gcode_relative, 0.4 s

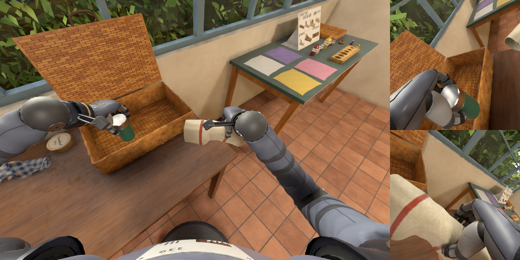R 494 -121 212, 18 -1 -98, 98 0 18, 52, tips 15 8 124, 21 75 126, 4 75 126, -13 72 121, -28 69 109. L 463 259 263, 14 -4 -99, -96 25 -14, 48, tips 15 -13 125, 21 -76 126, 4 -76 125, -13 -70 122, -27 -72 109. Base. Head 0 52. Camera 126 1 664, 62 0 -79, 0 -100 0

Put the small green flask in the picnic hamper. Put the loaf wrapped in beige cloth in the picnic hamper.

T1 G91 G1 X0.0 Y0.0 Z0.0 A0.0 B0.0 C0.0 S37.8
T2 G91 G1 X0.0 Y0.0 Z0.0 A0.0 B0.0 C0.0 S32.9
M100 (base) 2.3 0.1 2.6
